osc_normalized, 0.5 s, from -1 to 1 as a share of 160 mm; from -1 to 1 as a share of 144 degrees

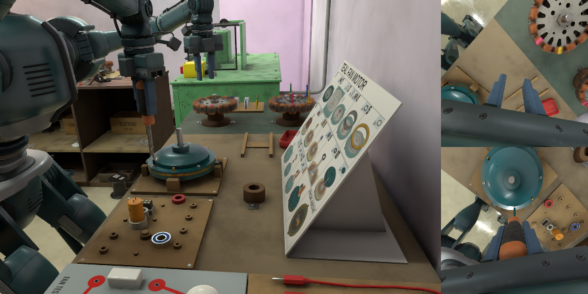R 332 -2 187, 0 -1 -100, 80 -60 1, 29. L 405 343 195, 0 0 -100, 82 57 0, 30. Base. Camera 616 -747 386, -15 92 -36, 99 14 -5

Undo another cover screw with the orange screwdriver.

[0.000, -0.001, 0.007, 0.001, 0.001, 0.415, 0.99, 0.000, 0.000, 0.000, 0.000, 0.000, 0.000, 0.46, 0.000, 0.000, 0.000]
